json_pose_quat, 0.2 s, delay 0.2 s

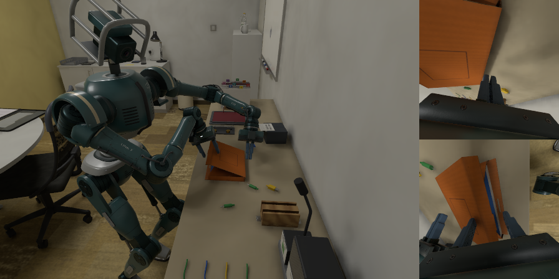R 343 172 853, 32 18 -93, -88 -31 -36, 60. L 506 234 836, 14 -57 -81, 94 34 -8, 3. Base. Camera 762 -697 1435, -39 79 -47, 90 43 -2
{"right": {"position": [0.343, 0.172, 0.853], "rotation": [0.168, -0.806, 0.562, -0.079], "gripper": 0.060}, "left": {"position": [0.506, 0.234, 0.836], "rotation": [0.227, 0.534, 0.788, -0.206], "gripper": 0.003}, "base": [0.000, 0.000, 0.000]}

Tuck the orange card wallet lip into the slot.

{"right": {"position": [0.363, 0.179, 0.838], "rotation": [0.159, -0.808, 0.563, -0.077], "gripper": 0.099}, "left": {"position": [0.507, 0.234, 0.836], "gripper": 0.007}}
